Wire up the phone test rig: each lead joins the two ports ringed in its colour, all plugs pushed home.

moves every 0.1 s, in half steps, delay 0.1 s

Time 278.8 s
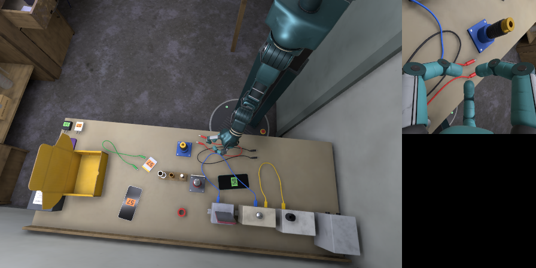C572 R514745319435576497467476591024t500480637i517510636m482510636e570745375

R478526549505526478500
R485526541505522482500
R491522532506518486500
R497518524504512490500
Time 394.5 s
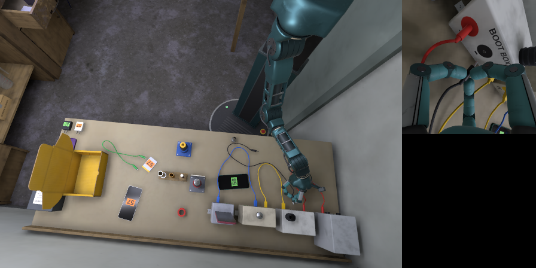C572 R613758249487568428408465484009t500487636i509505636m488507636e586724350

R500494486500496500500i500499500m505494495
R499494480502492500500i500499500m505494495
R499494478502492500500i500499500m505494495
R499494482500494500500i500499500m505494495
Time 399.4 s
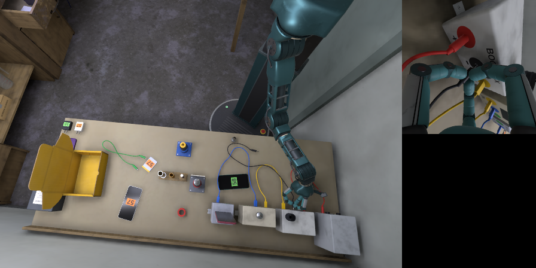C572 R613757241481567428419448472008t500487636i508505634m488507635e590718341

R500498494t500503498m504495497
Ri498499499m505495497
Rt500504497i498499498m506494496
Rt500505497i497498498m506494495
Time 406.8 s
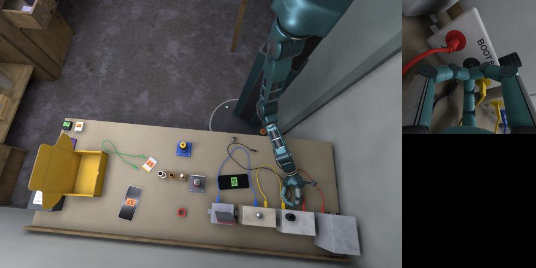C572 R613758241489511401413450504000t500494637i506503638m494503638e584728360

R503500524i484491485m516491485
R503500522t500512491i485491486m516491486
R500500512t500511492i485491487m515491487
R500500504i486492487m515492487
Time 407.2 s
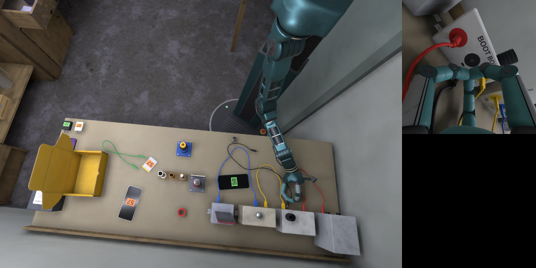C572 R613758246489511401413450504000t500494638i506503638m494503638e584729364

Rt500506496i493496494m507496494
R500500500t500503497i496498496m504497496
Rt500502498i497499497m503498497
Rm504498496
Rt500503497i496497496
hold
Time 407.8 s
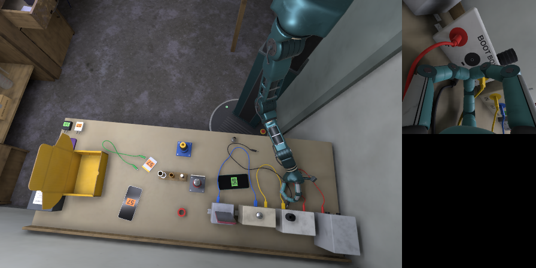C572 R613758246489511401413450504000t500493637i507504638m493504639e583729365

R500500500504502500500t500499498i500500497m500500497
R500498502508504498500t500491499i507504498m493504498
R502494502514504496500t500486500i511507499m489506499
R502496502520506495500m490506500
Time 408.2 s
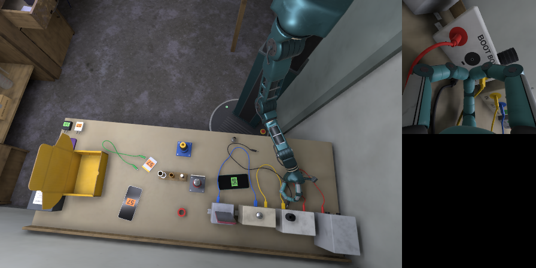C572 R613758246487515402413451504008t500488636i510506636m490506636e584729365

R500494502526508493500
R500494504530510491500t500499500m498501500
R498492504532512491500
R500492502532512491500
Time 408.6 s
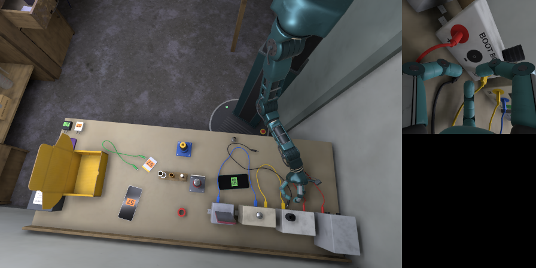C572 R613757247483535408410455500025t500479636i518510636m482510636e585729363

R500496504532510491500i499500500
R498498504532510493500t500501500
R498500504534512493500
R500500502534512491500
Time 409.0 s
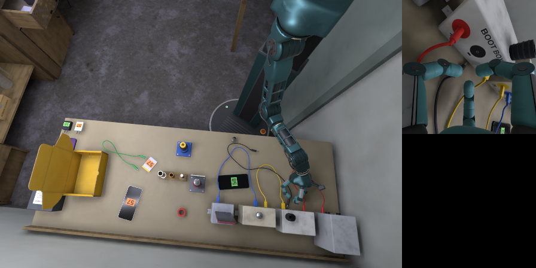C572 R613757248479557420408461497024t500480636i518510636m482510636e587726356

R500502502532510491500
R500504502530510491500
R500502502524508493500
R500500502520506495500
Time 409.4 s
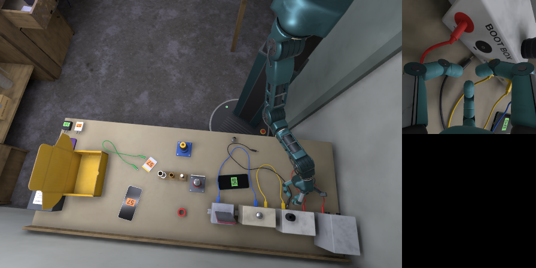C572 R613758249477574437405468496024t500480636i517510636m482510636e589722347

R498502500514504498500
R498502500510504498500
hold
hold
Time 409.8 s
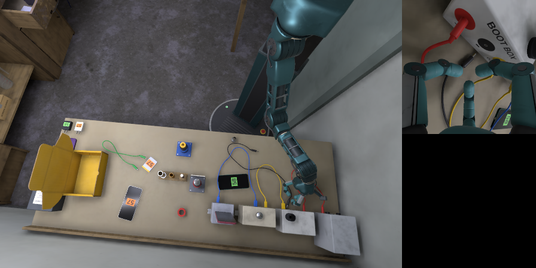C572 R613758250477581446405470496024t500480636i517510636m482510636e590719342

R500510494498500500500t500499500
R498520488
R496526486496500500500
R493528484
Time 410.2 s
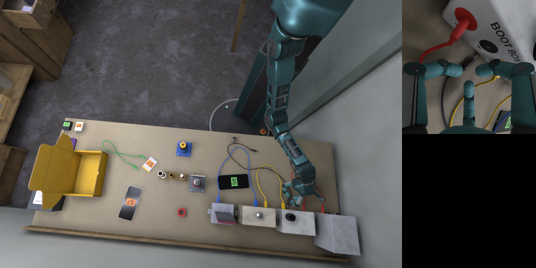C572 R612761248477580445405470497025t500479637i517510636m482510636e590719342

R494524488
R496516490
R498514492
R496512492
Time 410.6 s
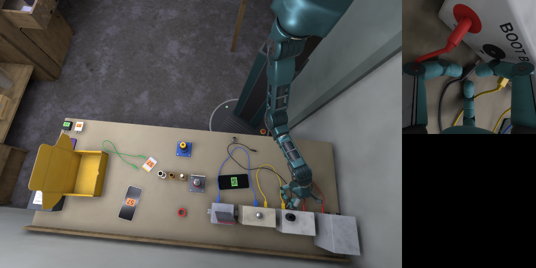C572 R611766245477579444405470497024t500479636i517510636m482510636e589718341

R496512496
hold
hold
R498512498t500505500i496498500m503498501
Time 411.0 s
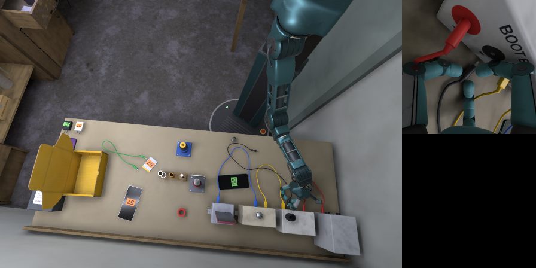C572 R611766245477580444405470497024t500479636i517510636m483510636e590718340

hold
Rt500505500i496498500m503498501
Rt500504500i496498500m503498501
Rt500504500i496498500m503498500
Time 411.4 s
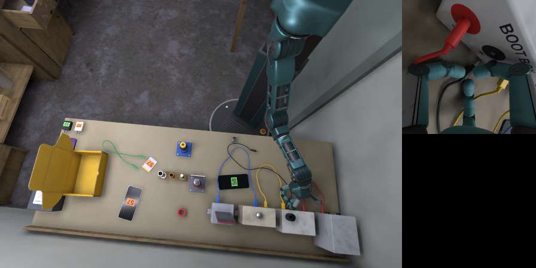C572 R611766245477580444405470497015t500485636i514508636m486508636e590718340

Rt500504500i496498500m503498500
R500510498498500500500t500499500i496498500m499500501
Ri496498500
Ri496497500
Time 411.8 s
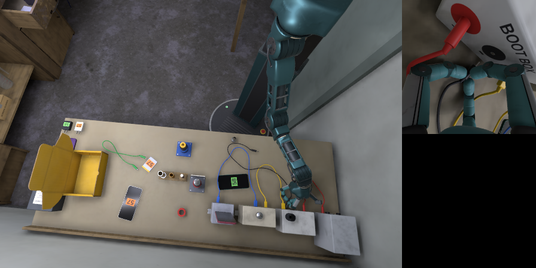C572 R611766245476579444405469497010t500486637i509505637m487507636e590718340

Ri496497500
Rt500501500i499500499
Rt500503499i497498498m503498499
Rt500504498i496498497m504497497
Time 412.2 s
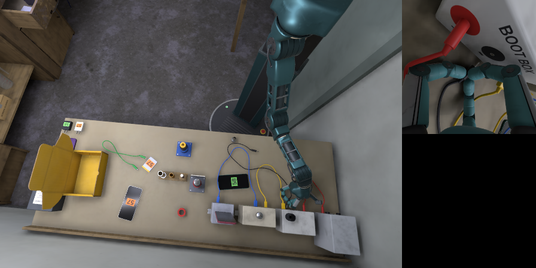C572 R611766245476579444405469497008t500486636i507504636m487508636e590718340

R500510500m505497497
R500506500t500505497i496498497
R500498502
R500486506m505497497
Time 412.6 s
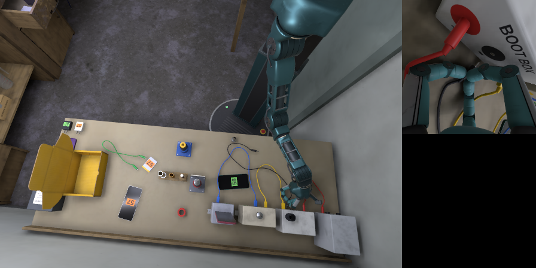C572 R611766245476579444405469497005t500486637i503502634m487507636e590718340

R502474514t500504497i499499500m505497497
R503470520t500504498i500500501m504498498
R501472518
R500482512
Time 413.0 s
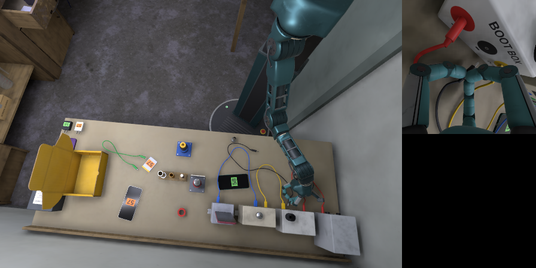C572 R611761248477579444405470497005t500486637i503502634m487507637e589719342

hold
R500500500
hold
hold
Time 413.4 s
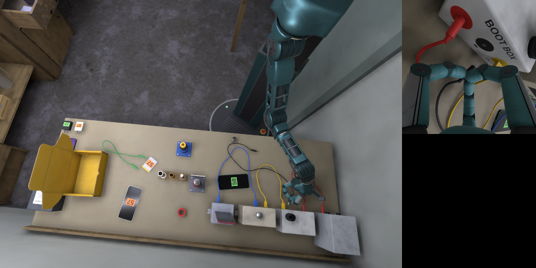C572 R611759248476579444405470497005t500486637i503502634m487508637e589720343

hold
R502498500498494500500t500505497i498499499m506496496
R504496500496488500500t500505496i497499498
R504494500494482500500m507496495
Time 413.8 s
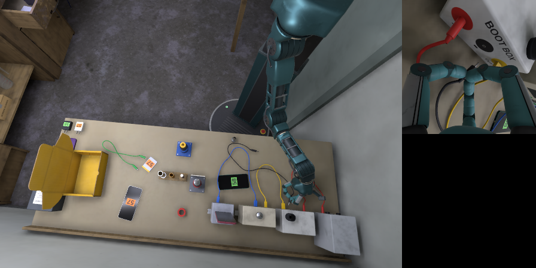C572 R612759249478579442405470495005t500487637i503502634m487508637e589720343

R504494498492478500500
R504494498492476500500
R504492498490474502500
R504494498490476502500
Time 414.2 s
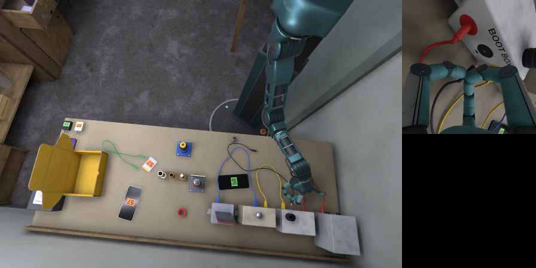C572 R613758248488575435407468481004t500486637i502501633m487508637e587721345

R504496498494480500500
R504496498496486500500
R502496498498492500500
R500498500498496500500
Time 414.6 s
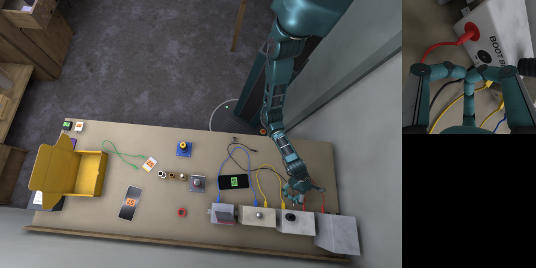C572 R614757247496572430411467470004t500486637i502501633m487508637e586722345

hold
hold
hold
R500500498500500504500
R500500496502500508500i499499500
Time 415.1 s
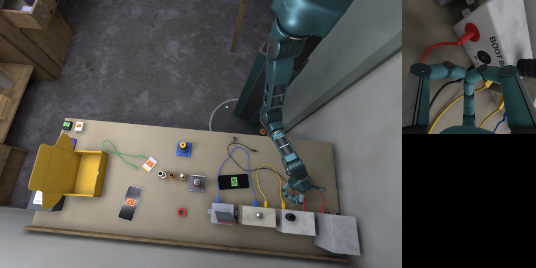C572 R614756247497571430411466470004t500486637i502501633m487508637e586722346

R502498492502500514500
R502498490503498520500
R502500492505498522500
R502498492503498520500
